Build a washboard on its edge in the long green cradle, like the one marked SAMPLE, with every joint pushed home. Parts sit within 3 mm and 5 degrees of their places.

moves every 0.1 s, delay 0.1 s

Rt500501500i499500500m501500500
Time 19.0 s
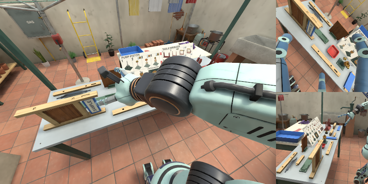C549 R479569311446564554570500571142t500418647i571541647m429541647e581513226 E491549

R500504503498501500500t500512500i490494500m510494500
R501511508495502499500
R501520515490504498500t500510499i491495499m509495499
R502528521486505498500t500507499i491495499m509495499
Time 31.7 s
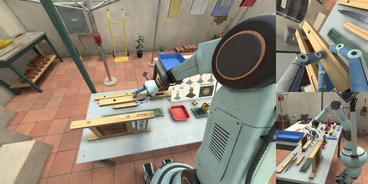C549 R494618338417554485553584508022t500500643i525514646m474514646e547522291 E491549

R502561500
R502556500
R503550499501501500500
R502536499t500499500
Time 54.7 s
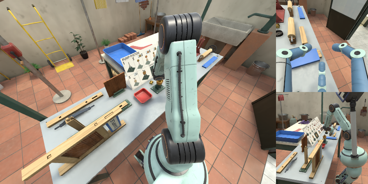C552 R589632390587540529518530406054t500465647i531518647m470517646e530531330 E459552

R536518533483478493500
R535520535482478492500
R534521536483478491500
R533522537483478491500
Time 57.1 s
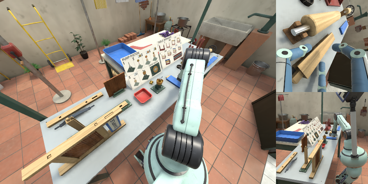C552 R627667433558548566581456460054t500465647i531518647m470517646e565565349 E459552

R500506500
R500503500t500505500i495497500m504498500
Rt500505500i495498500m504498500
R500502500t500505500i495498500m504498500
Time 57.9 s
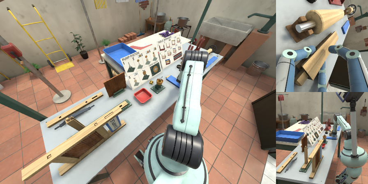C552 R627670433558548566581456460035t500475647i521512647m476514647e566568350 E459552

R500500500t500500499i495497500
Ri495497500
Ri495497500
Ri495497500
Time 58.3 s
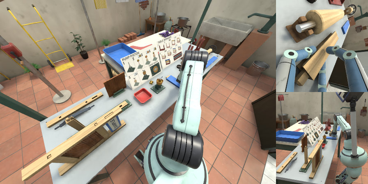C552 R627670433558548566581456460032t500475646i516509647m475515647e566568350 E459552

Ri495497500
Ri495497500
Rt500499501i495497500
Ri495497500
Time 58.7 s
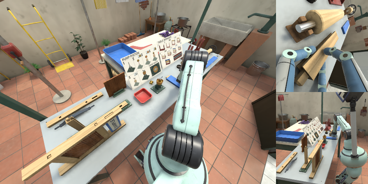C552 R627670433558548566581456460028t500475646i510506647m475515647e566568350 E459552

Ri495497499
Rt500504498i495497496m505496498
Rt500510496i488493492m512492495
Rt500511495i487493491m514491494
Rt500512495i485492490m516491493
Rt500514494i483491488m518489492
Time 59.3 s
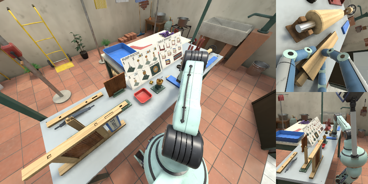C552 R627670433558547566581456460022t500477646i506503646m477514646e566568350 E459552

Rt500515494i481490487m519489491
R500500500
R500497500t500517492i479489484m521487489
R500493500500500500500t500519491i477487481m524486487
R499489499502500498500t500514494i482490487m518489491
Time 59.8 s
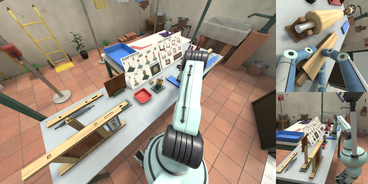C552 R627669433558547566581456460021t500478646i506503646m478514646e566568350 E459552

R499486499505500496500
R498478498509500493500i483491488
R496473495512502492500i485491490
R491472486513507499500
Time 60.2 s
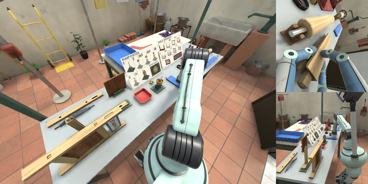C552 R626660431563534570576454454019t500478646i503502644m478514646e563564349 E459552

R485474477513512507500t500516493i485490489m521487489
R480474470515515512500t500518491i482489485m524485486
R476475465516517514500t500520490i480488483m526484485
R475476463516519514500
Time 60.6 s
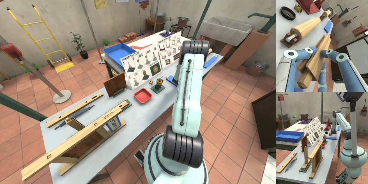C552 R620650421570530565571474435018t500478645i503502644m478513646e557555347 E459552

R473477463516519514500
R472479465517519514500m524485486
R471481467518519513500
R469483468518519512500
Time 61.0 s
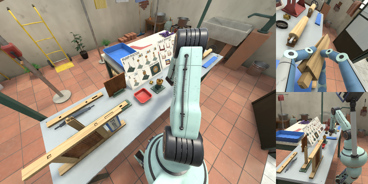C552 R607639403581531550549510413017t500478646i503501644m479513645e543540339 E459552

R468486469518520511500
R466487469519520510500
R465489470519520509500
R464490471519521509500i480489485m524484486
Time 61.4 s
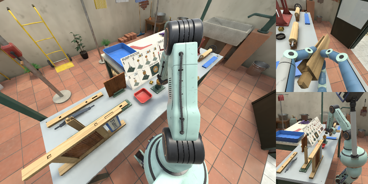C552 R593633389588532534520540411017t500478646i503501644m479513645e531533333 E459552

R464492473518521508500
R463493474518521507500
R463494475519520507500
R462494476519521507500
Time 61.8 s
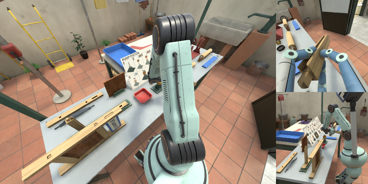C552 R577629377592535517490564424018t500478646i504501645m479513645e522530327 E459552

R461495476518522507500
R460497478518521507500
R458497479519521506500i481489484m523483485
R458497480518522506500
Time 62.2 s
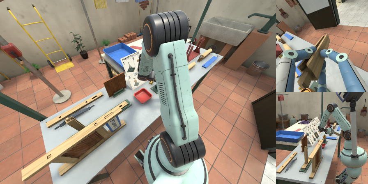C552 R563627368591540501466578448018t500478646i504501645m479513645e516528323 E459552

R457497481517523506500
R456498482517523506500
R455498483518523505500
R455497484517523505500
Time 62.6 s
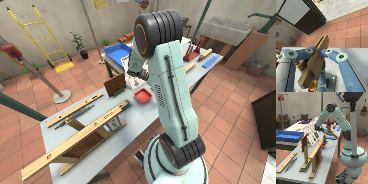C552 R542626358584551482447584489017t500478645i504501644m479512645e510527319 E459552

R455497485516523505500t500521490i481490486
R453497485516523505500
R452497485517524505500
R452496486516524505500
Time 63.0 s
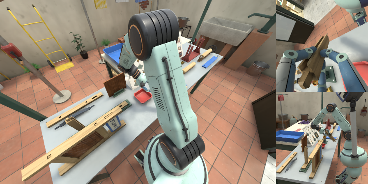C552 R522625351573561470445579528017t500478645i504501645m479512645e507526315 E459552

R452496486515524505500
R452496486515524505500
R450495486515525504500
R450495487515525504500
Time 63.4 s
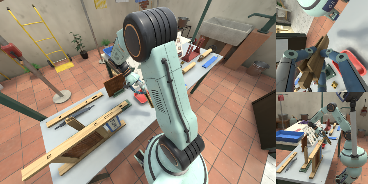C552 R501623344557573462457565562017t500478645i504501645m479512645e504524312 E459552

R450495488514525505500
R450495488514525505500
R449495488513526505500
R449495488513526505500
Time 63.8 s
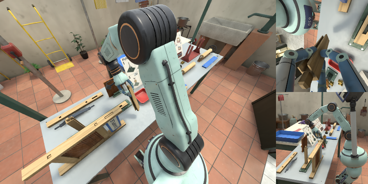C552 R479621339539584461482548586017t500478645i504501645m479512645e503523307 E459552

R448496489513526505500
R447498489512526505500
R450500489511525505500
R456501492510521505500
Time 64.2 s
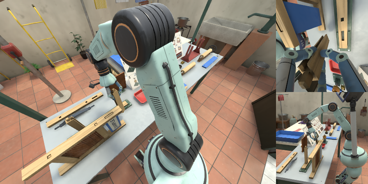C552 R460621334522591465510533594017t500478645i504501645m479512645e501522304 E459552

R464502494508518505500t500521489m523482485
R474502496505513504500
R483502498503508503500
R491501499502504501500
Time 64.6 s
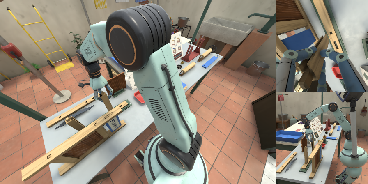C552 R445622332510595471531524592017t500478645i504501645m479512645e499522301 E459552

hold
Ri482490486
R500500500500500501500
hold
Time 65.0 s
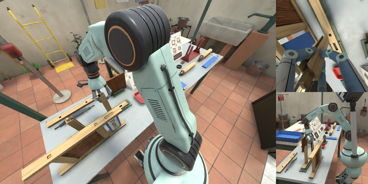C552 R444622332509596472532524592017t500478645i504501645m479512645e498522301 E459552

hold
R500503501501499501500
R501506501503497502500
R501507500504496503500
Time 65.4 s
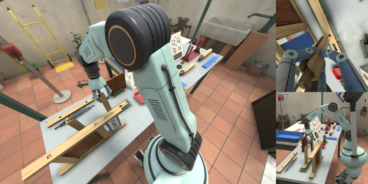C552 R445623332508596474530523593017t500478645i504501645m479512645e499521301 E459552

R501506500504496503500
R501506500504497502500
R500507500503498502500
R500507499i482491487
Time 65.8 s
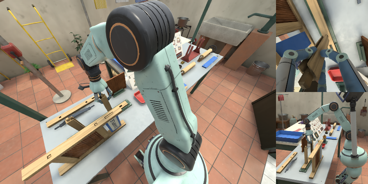C552 R445626332506598480525518595017t500478645i504501645m479512645e500520299 E459552

R500507500
R500507500
R500507500
R500508500
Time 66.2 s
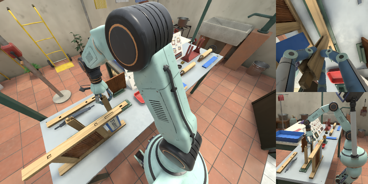C552 R445629332505598480524518595017t500478645i504501645m479512645e499521300 E459552

R500509500
R500508500
R500507500
R500504500
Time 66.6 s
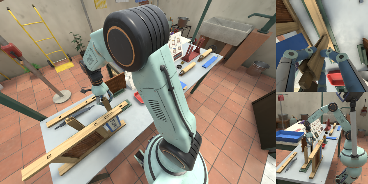C552 R445632332505598480524518595017t500479645i504501645m479512645e498522301 E459552

hold
hold
R499503499t500511495i491495494m512490493
R499502499t500499500i499500500m501500500
R499501499t500498500i502501500m498501500
